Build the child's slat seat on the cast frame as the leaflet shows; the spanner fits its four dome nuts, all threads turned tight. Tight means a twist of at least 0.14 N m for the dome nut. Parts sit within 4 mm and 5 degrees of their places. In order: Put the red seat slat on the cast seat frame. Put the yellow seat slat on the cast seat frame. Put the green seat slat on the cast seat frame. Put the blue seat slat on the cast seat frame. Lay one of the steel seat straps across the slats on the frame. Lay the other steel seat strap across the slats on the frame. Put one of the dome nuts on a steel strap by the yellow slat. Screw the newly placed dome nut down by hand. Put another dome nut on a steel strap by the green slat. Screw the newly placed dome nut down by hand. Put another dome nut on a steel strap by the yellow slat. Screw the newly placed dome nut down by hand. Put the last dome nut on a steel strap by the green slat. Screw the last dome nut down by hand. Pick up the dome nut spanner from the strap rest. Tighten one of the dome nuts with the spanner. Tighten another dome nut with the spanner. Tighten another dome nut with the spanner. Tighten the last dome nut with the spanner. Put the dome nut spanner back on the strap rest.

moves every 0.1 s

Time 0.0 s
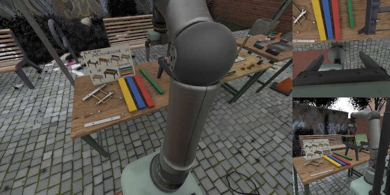C549 R519571382500600500593500537110e525523292

hold
R497509504501500500500
R493523511502500501460
R489539517504500502460
R487550521506500502460
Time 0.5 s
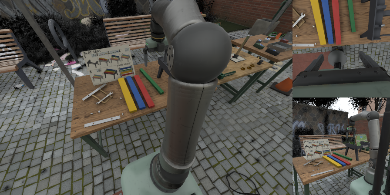C549 R516581386499600503593500537110e524523294

R486556522508500503500
R485558523509501504500
R486557522509501504500
R486558523510501504477
R486558523510501504500
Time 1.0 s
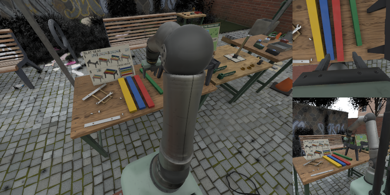C549 R507616400492598521593500536063e522526303

R486557522510500504500
R486558522510500503500
R487558521510501503500
R487556520509501503500
R489553518507500503500
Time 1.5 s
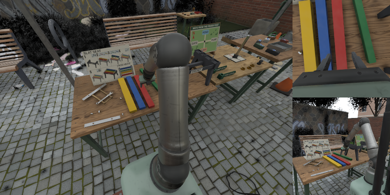C549 R500647411487592536594500535063e520534319

R491545514505500502500
R495532510504500502500
R497518505503500501500
R500507502
hold
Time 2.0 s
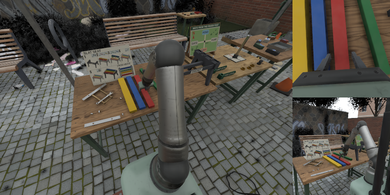C549 R498659415485590541594500535063e520542329

hold
R500501500
R500510500
R500519500
R501520500
R501516500
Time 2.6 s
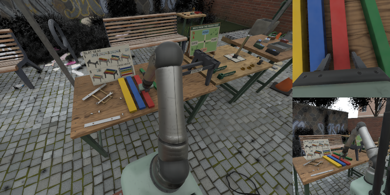C549 R498665415485590541594500535063e520545333

R500509500
hold
hold
R500499500500500500460
R500500500500500500460
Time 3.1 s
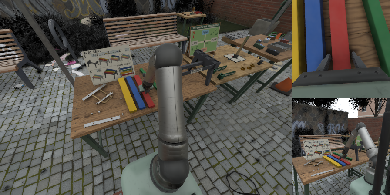C549 R498668415485590541594500535061e520546334

R500500500500500500460
R500500500500500500490
R500500500500500500490
R500500500500500500490
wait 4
R500485500
R501467500
R502450502
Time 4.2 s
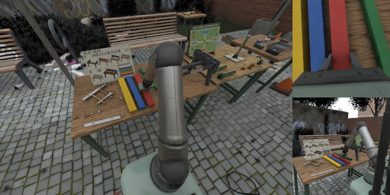C549 R498664415485590540594500535050e520543330

R503442502
R505438502501502501500
R508438502501504501500
R511441503501509500500
R515443503501514500500
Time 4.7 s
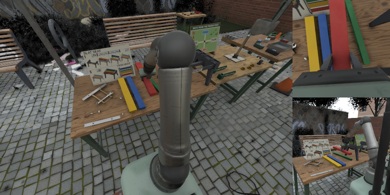C549 R502629416488590541596500528050e520531314

R520447504501517500500
R525450505501518500500
R529456506500519500500
R534460506500519500500
R538466507501520500500
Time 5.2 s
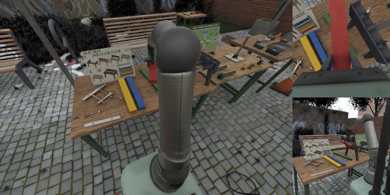C549 R515606418502591542600500496050e519528306

R541471507501520500500
R544477507501520500500
R546481507501520500500
R547485507501521500500
R547488508500521499500
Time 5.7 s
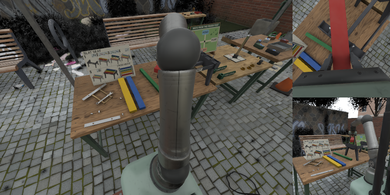C549 R541592422519591537589501454050e520530310

R548490507500520499500
R549493507501520499500
R550496507501520500500
R550498508500519500500
R552501507500519499500
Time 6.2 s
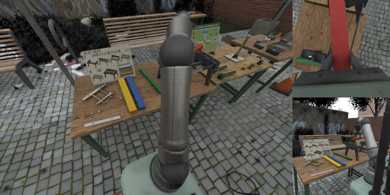C549 R566589425530591527567500425050e525537324

R552506507501518499500
R549513507501517499500
R542519506501514499500
R526521504501510499500
R511519501500506500500
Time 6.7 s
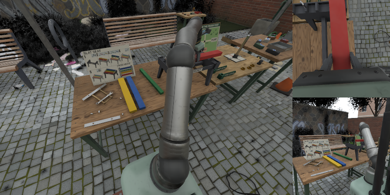C549 R592597429538591516539500408050e533549337

R502511500500503500500
hold
hold
hold
R500510500500499498500
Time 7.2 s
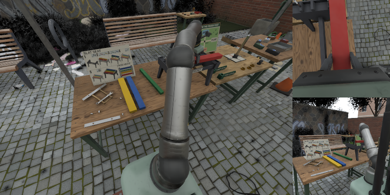C549 R593600429538591515536500407050e533550338

R500521500
R499522500
R500515500501500499500
R503509501
R506504502
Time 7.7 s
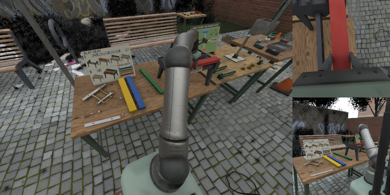C549 R593610429539591516537500407050e532550338

R505503502
R501504501501500498500
R500505500
R500503499
R500501499500500499500
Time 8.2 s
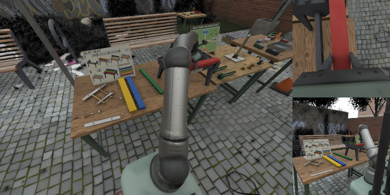C549 R594612430541590516537500407050e531551339

hold
hold
R500500500500500500510
R500500500500500500508
hold
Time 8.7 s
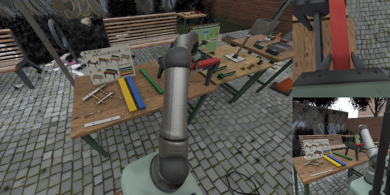C549 R594613430540590516537500407058e531551339

hold
R500494500
R500484500
R494474499501498499500
R485468497501495499500
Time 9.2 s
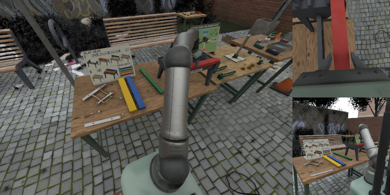C549 R593606429541590517538500408058e531549337

R470469493500491499513
R455480489500488499500
R443491487500486499500
R441499487500484499500
R441505487501483499500
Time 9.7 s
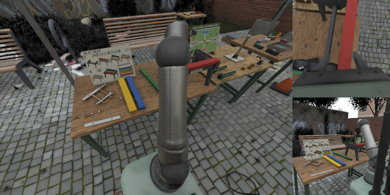C549 R571597425538589526556500417071e521536322

R441508487501483499500
R441511487501482499500
R443514488501481499500
R443516487501480499500
R443518488501480499500
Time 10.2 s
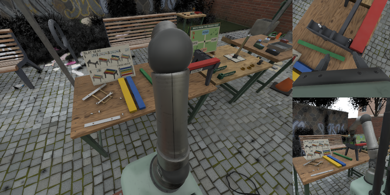C549 R539603418529587540581500442071e515528306

R443520488501480499500
R444522488501480500500
R445523487501480500500
R446525488502480500500
R446527488502480500500
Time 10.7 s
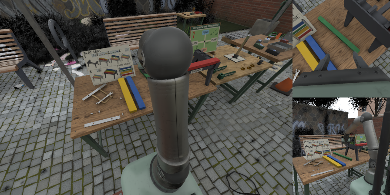C549 R505616410511585551598499480071e512526300

R447530488501480500500
R449532487501481500500
R451535488502482500500
R454539489502483501500
R458543490501484501500
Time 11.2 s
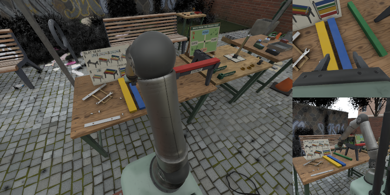C549 R477635404492584554599499516071e505530305

R465546491501486501500
R472547492501487501500
R482541495501490500500
R491531498500493500500
R497519499500496500500
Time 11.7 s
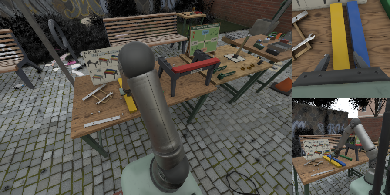C549 R464658400480583552593499537071e496539317

R501507500
R499501499
hold
R500500500
R500505500
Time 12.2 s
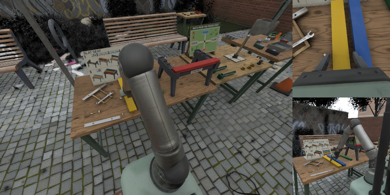C549 R464660400480583552593499538071e495540318

R499514501500500501500
R498518502
R499516501
R499510500
hold
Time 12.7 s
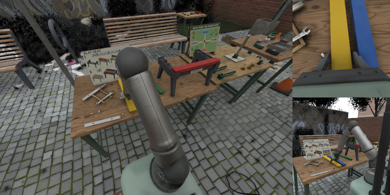C549 R463667401479583552593500538071e492544321

hold
R500500500500500500460
R500500500500500500460
R500500500500500500460
R500500500500500500490
R500500500500500500490
R500500500500500500490
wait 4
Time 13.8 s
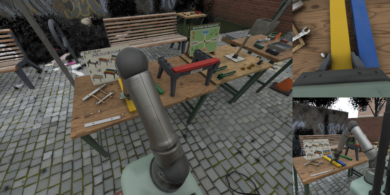C549 R463667401479583552593500538058e492544322

R500484501
R501467501
R505450503
R510441504
R516438507
